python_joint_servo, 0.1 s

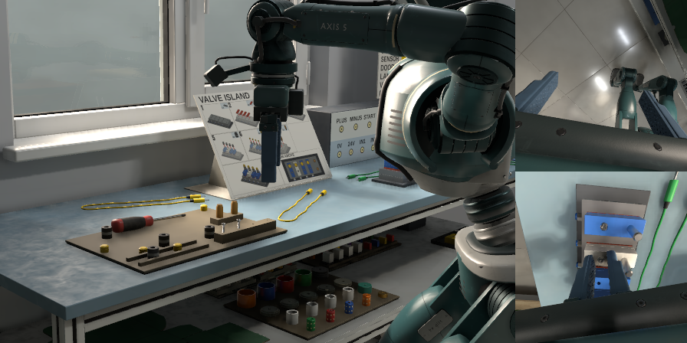R joints 89 133 -93 78 -88 86 -123, 7 -727 85, 0 0 -100, 93 -37 0, 17. L joints -5 115 20 114 119 -92 30, 348 370 259, 0 0 -100, 0 -100 0, 110. Torso joints 303. Base. Camera 287 1441 475, 7 -98 -21, -100 -8 1
right.servo_j([1.550, 2.326, -1.622, 1.363, -1.543, 1.505, -2.154])
right.gripper.move(0.017)
left.servo_j([-0.082, 2.016, 0.354, 1.990, 2.080, -1.610, 0.530])
left.gripper.move(0.110)
torso.move(0.303)
base.move(0.000, 0.000, 0.000)

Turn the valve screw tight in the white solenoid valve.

right.servo_j([1.554, 2.326, -1.623, 1.365, -1.548, 1.507, -1.856])
right.gripper.move(0.000)
left.servo_j([-0.083, 2.015, 0.353, 1.991, 2.078, -1.609, 0.530])
